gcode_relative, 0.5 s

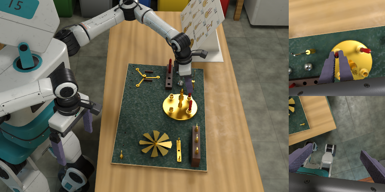R 398 -188 1197, 0 0 -100, 0 -100 0, 128. L 538 434 961, 22 10 -97, 40 -92 0, 11. Base. Camera 888 -716 2137, -31 62 -72, 88 47 2

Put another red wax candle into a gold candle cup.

T2 G91 G1 X-0.1 Y0.1 Z-3.1 A0.0 B-0.1 C0.0 S22.6
